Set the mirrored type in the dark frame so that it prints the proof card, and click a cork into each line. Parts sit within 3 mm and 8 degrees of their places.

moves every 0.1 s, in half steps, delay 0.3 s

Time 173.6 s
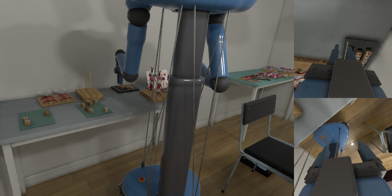C520 R586609578500600500597500523094e604565501 L446607615498600505452495588028e479573541

L420500378497508506500
L421502374495508505500
L421502374495508505500
L420500376495508505500
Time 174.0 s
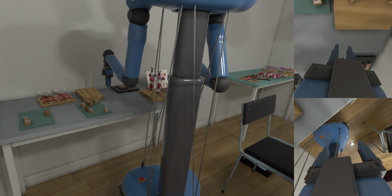C520 R586609578500600500597500523094e604565501 L428606589495600508458491590028e481576527

L420500378493508505500
L418500378493508503500
L418498376494506501500
L416498376494506501500
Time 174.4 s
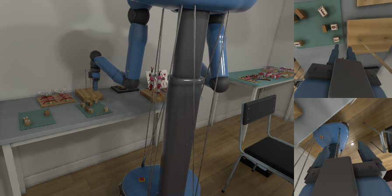C520 R586609578500600500597500523094e604565501 L411606561492600506465492593028e481576523

L416496377494508499500
L418496378494508497500
L418496376495508495500
L418496376495510493500
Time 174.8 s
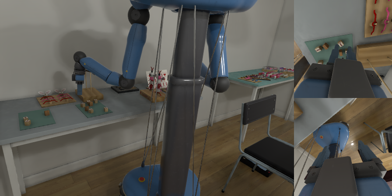C520 R586609578500600500597500523094e604565501 L393605534492600503470495595028e470574521

L420498378497510491500
L420502378499508492500
L421508384499508496500
L425514395498508500500
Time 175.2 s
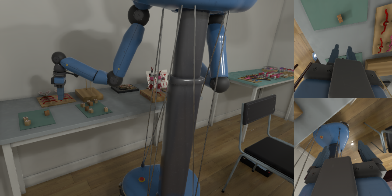C520 R586609578500600500597500523094e604565501 L375604507497600500477499597028e451567514

L435524411498506502500
L447532425498506502500
L462538445
L475538464500502502500
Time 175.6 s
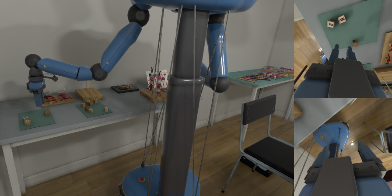C520 R586609578500600500597500523094e604565501 L359607483500600500482500598028e434556503

L485534479
L493524491
hold
L500502500
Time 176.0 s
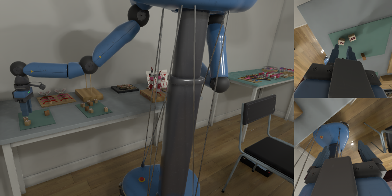C520 R586609578500600500597500523094e604565501 L352615472500600500485500599028e426547497

hold
hold
hold
hold
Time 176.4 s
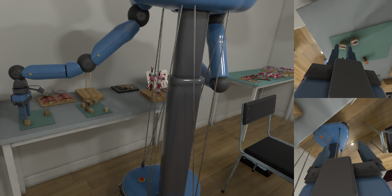C520 R586609578500600500597500523094e604565501 L351618472500600500485500599028e426547497

hold
L500508500
L498518500
L498526500
L500526500
L500520498
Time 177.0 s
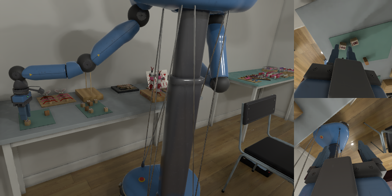C520 R586609578500600500597500523094e604565501 L351620472500600500485500599028e425546497

L500514498
L500506500
hold
hold
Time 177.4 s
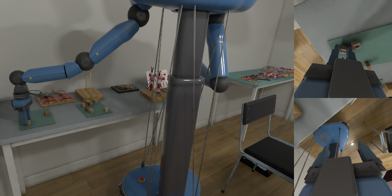C520 R586609578500600500597500523094e604565501 L351625471500600500485500599028e424544496

L500500500
L500500500500500500490
hold
hold
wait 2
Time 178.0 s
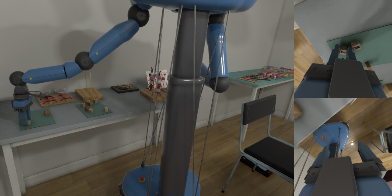C520 R586609578500600500597500523094e604565501 L351625471500600500485500599028e424544496

hold
L500498500500500500494
L500488500
L502474502
L507458509
L513444518
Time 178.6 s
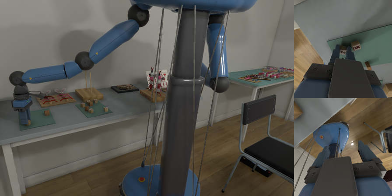C520 R586609578500600500597500523094e604565501 L351624471500600500485500599023e424545497

L521444534500496498500
L529452545500494498500
L526468539500496500500
L516482525
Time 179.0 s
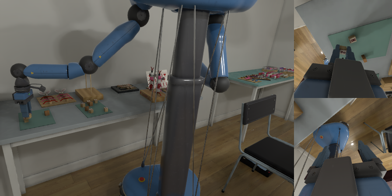C520 R586609578500600500597500523094e604565501 L353613476500600500484500599023e430551500

L508492511500498498500
L501496504
hold
hold
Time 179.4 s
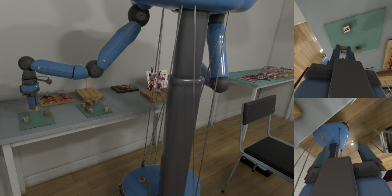C520 R586609578500600500597500523094e604565501 L357608482500600500481500598023e434556503

B500500499
B502492489
B504478472
B506467459
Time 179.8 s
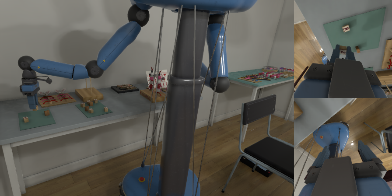C520 R586609578500600500597500523094e604565501 L357608482500600500481500598023e434556504

B507465457
B506473466
B502487484
hold
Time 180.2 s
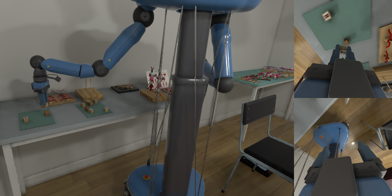C520 R604609578500600500599500512094e614565500 L366608508500600500492500600023e445556521

hold
hold
L502498502
hold
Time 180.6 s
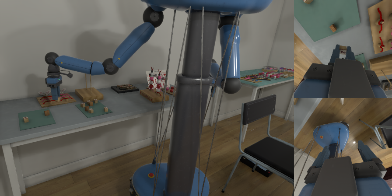C520 R609609577500600500600500509094e617565499 L369608514500600500495500600023e449556525

hold
hold
hold
hold
